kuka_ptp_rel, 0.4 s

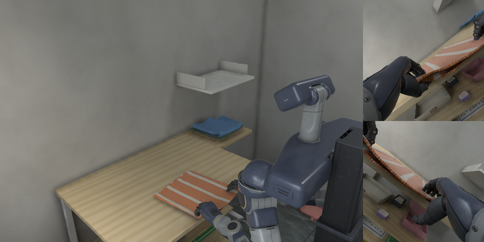R joints -24 -37 6 114 70 5 -66, 394 -122 788, 66 17 -74, 71 18 68, 70, tips 15 5 125, 21 90 125, 4 90 125, -12 90 121, -27 92 108. L joints -34 -36 6 120 113 15 -107, 394 103 816, 65 -16 -74, -72 18 -67, 4, tips 16 -39 122, 21 -58 124, 4 -59 124, -13 -56 122, -28 -57 109. Torso joints 517. Base. Camera -323 919 1735, 66 -64 -39, -70 -71 -3

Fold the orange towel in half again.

R: GRIP(67.8)
L: PTP_REL {A1 0.20, A2 -0.89, A3 -0.46, A4 0.96, A5 -0.29, A6 0.25, A7 0.13}
L: GRIP(0.0)
L: SET_thumb({thumb_x 0.2, thumb_y -3.4, thumb_z -1.1})
L: SET_index({index_x 0.3, index_y 1.0, index_z -0.2})
